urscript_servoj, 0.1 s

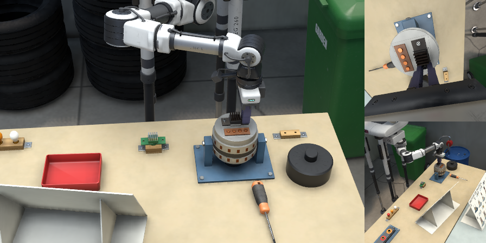R joints 46 105 -82 115 107 -90 -19, 658 106 161, 0 0 -100, -100 0 0, 13. Torso joints 652. Base. Camera 1876 -158 1261, -74 5 -67, 8 100 0
servoj([0.7972, 1.8341, -1.4331, 2.0121, 1.8641, -1.5749, -0.3366])
rq_move(225)
set_torso([0.652])
set_base([0.000, 0.000, 0.0000])

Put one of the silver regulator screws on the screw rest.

servoj([0.7974, 1.8318, -1.4367, 2.0125, 1.8594, -1.5711, -0.3370])
rq_move(254)
